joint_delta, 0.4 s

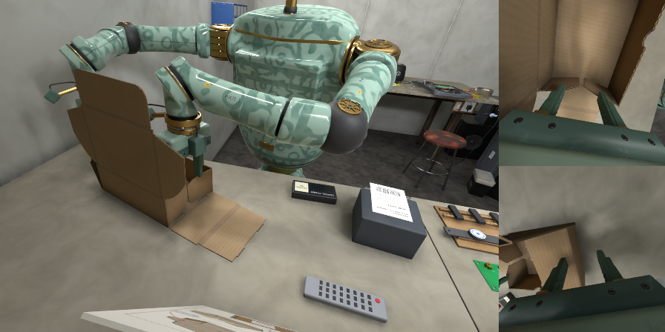R joints 101 56 -92 99 122 -87 63, 538 -258 94, 8 26 -96, 9 -96 -25, 55. L joints 89 10 -77 86 118 -122 28, 509 -1 86, 0 -2 -100, -100 -4 0, 61. Torso joints 239. Base. Camera 818 360 414, -72 -46 -53, -57 82 6

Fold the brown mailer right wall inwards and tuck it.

R490475500535439538547502 L490504498500490503493502 T499 B500500500
